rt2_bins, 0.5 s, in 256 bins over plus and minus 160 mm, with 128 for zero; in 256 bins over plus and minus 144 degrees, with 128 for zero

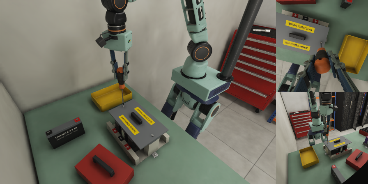R 494 -35 295, -1 0 -100, 57 -82 0, 31. Base. Camera 747 485 636, -44 -66 -61, -83 55 0

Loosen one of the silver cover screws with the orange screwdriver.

0 127 128 121 128 128 126 254 128 128 128
